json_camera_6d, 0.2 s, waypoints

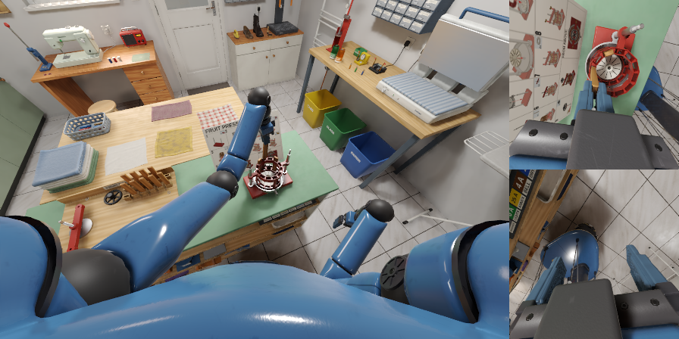R 402 258 734, 0 56 83, 94 29 -20, 94. L 51 -132 772, 16 49 86, 40 76 -51, 9. Base. Camera 1704, 0 -56 -83
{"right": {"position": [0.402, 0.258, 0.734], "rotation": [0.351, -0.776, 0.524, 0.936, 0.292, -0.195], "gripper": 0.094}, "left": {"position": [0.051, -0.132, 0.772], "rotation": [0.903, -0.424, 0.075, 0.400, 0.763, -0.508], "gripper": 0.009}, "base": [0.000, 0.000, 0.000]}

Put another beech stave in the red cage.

{"right": {"position": [0.403, 0.258, 0.735], "rotation": [0.351, -0.776, 0.524, 0.936, 0.292, -0.195], "gripper": 0.094}, "left": {"position": [0.048, -0.125, 0.783], "rotation": [0.903, -0.423, 0.079, 0.400, 0.758, -0.514], "gripper": 0.000}, "base": [0.000, 0.000, 0.000]}
